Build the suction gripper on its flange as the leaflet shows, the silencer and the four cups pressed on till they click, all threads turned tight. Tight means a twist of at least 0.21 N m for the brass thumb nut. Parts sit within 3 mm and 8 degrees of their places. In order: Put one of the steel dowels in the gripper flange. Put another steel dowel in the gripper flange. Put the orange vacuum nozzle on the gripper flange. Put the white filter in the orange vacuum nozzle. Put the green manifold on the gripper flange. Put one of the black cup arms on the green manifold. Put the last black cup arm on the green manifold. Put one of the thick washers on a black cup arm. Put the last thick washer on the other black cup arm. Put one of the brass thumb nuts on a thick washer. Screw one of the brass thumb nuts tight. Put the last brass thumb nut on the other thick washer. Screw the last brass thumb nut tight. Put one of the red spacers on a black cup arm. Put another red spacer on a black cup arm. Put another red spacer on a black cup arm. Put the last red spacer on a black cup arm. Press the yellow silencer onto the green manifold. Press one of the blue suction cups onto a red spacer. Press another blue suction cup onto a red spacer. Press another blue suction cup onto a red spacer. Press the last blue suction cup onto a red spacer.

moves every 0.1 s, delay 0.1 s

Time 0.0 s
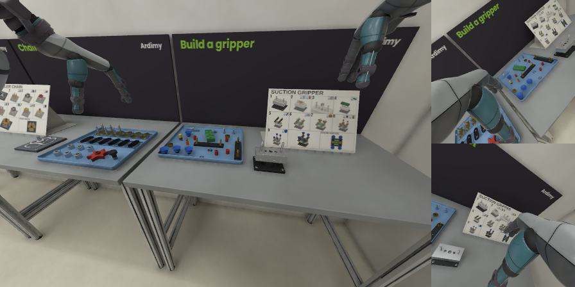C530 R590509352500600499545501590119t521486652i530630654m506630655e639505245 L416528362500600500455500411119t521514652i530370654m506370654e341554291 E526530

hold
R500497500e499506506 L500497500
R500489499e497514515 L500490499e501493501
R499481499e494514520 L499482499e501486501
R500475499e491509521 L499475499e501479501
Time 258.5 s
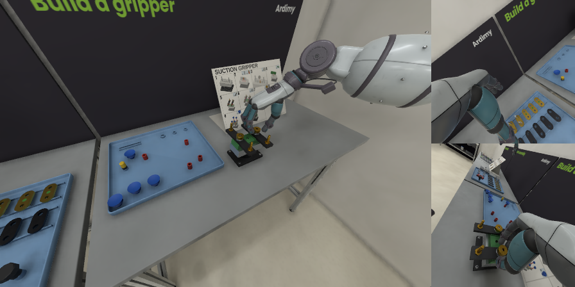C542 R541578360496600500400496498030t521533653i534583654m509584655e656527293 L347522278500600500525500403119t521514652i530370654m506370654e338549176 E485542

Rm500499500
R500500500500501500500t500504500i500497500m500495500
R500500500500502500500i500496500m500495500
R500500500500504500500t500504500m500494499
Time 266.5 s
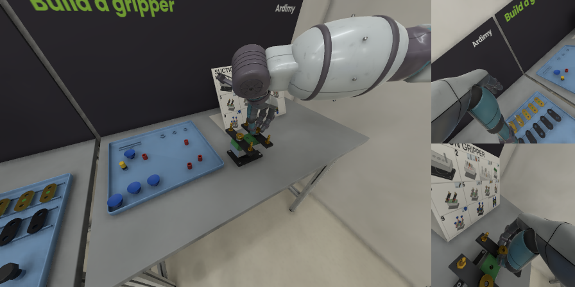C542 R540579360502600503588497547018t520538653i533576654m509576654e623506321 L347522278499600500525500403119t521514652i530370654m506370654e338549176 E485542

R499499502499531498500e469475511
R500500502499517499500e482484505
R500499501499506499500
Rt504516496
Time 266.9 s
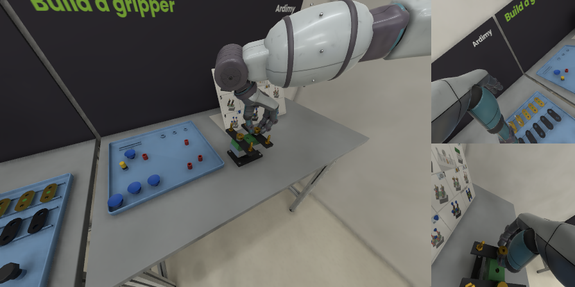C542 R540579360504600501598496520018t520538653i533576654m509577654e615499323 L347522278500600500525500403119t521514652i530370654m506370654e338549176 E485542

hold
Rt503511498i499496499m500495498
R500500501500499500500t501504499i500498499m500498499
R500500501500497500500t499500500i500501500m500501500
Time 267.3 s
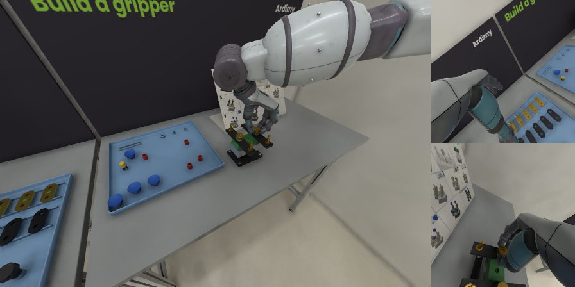C542 R540579360504600501598496520019t520537653i533576655m509577655e615499323 L347522278500600500525500403119t521514652i530370654m506370654e338549176 E485542

R500500500500490500500t500499500
R500500500500482500500i500501500m500501500
R500500499500471500500t500499500i500501500m500501500e519500487
R501500498500462500500t500498500i500503500m500503500
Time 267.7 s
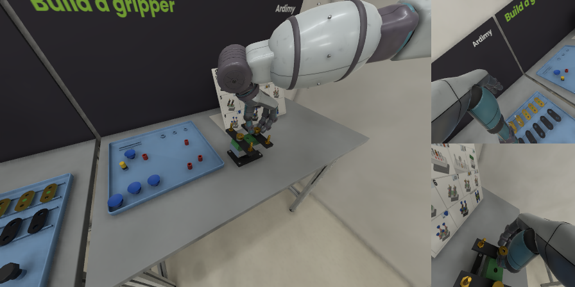C542 R540579360504600502589496545023t520536653i534578655m509579655e620499320 L347522278500600500525500403119t521514652i530370654m506370654e338549176 E485542

R501499498501455501500t500496500i500504500m500504500e542509472
R502500498501451501500t500497499i500503500
R502500498501449501500t501499500i500503500m500503500e555522458
R502500499501449501500
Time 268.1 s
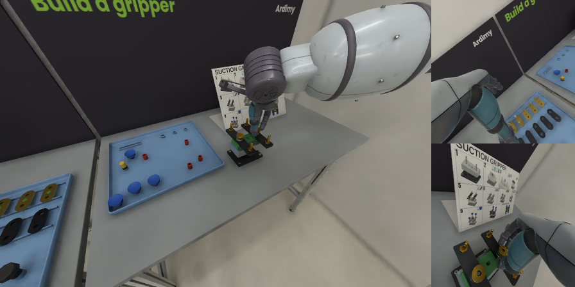C542 R540579360503600503539496592030t520532653i534582655m509583655e639505307 L347522278500600500525500403119t521514652i530370654m506370654e338549176 E485542

R502499499501452501500
R502499499500456502500
R502500500500459502500
R502500501501461502500
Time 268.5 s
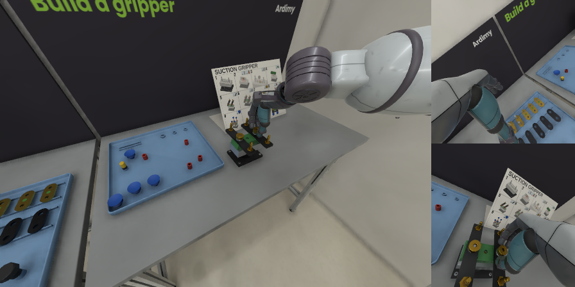C542 R541579360500600504473497596030t521533653i534583655m509584655e656518291 L347522278500600500525500403119t521514652i530370654m506370654e338549176 E485542

R502500501500463502500e519528477
R501500501500465502500
R501501502500466502500
R501500502500466501500
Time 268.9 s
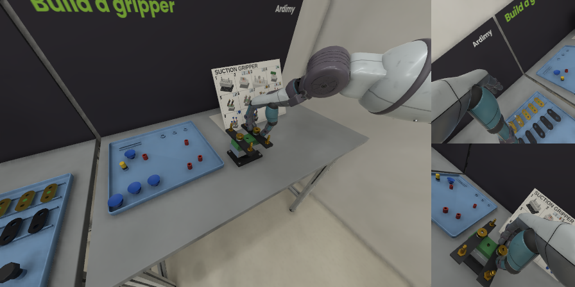C542 R541579360498600504428496569030t521533653i534583655m509584655e661526284 L347522278500600500525500403119t521514652i530370654m506370654e338549176 E485542

R501501501499466501500e498509505
R501500501499466501500
R501501502499466501500
R500500502499468500500
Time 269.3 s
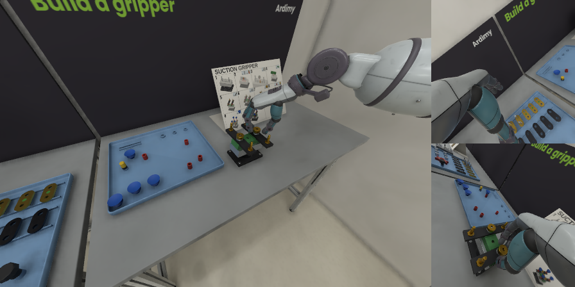C542 R541579360496600502403495525030t521533653i534583655m509584655e660528288 L347522278500600500525500403119t521514652i530370654m506370654e338549176 E485542

R499500501499472500500e486493520
R499500500499483500500
R499500500498493500500
hold
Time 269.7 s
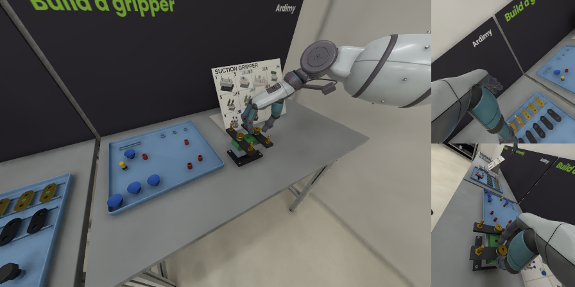C542 R541579360495600500400495498030t521533653i534583655m509584655e656526293 L347522278500600500525500403119t521514652i530370654m506370654e338549176 E485542

hold
R500500500500502500500t501501500i500499500m500498500
R500500500500503500500t501505500i500496500m500495500
R500500500500504500500i500495500m500494500
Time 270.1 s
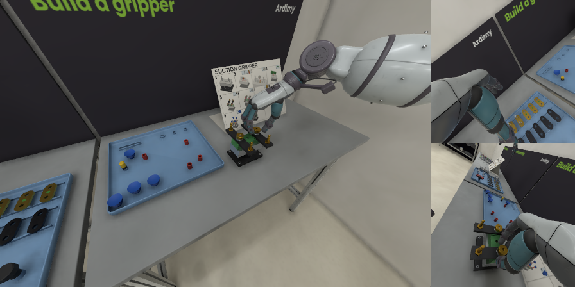C542 R541579360495600500400495500027t521534653i534582655m509582655e656526293 L347522278500600500525500403119t521514652i530370654m506370654e338549176 E485542

R500500500500506500500t500504500i500495500m500494500
R500500499500512500500t500504500i500501500m500494500
R501499499500519500500t500503499i500498499m500498499
R501500499500526500500t501509497i499495498m500496497
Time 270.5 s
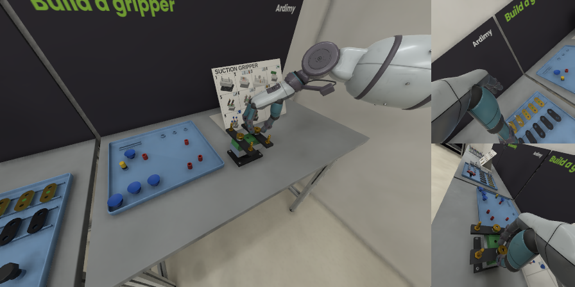C542 R541578360496600500402496518021t521538653i534580655m509578656e659527290 L347522278500600500525500403119t521514652i530370654m506370654e338549176 E485542

R500500499500531500500t502515495i499491497m499492495
R500499498501534501500t502515496
R500499498501534501500i499491498
R500499499501534500500m500492497
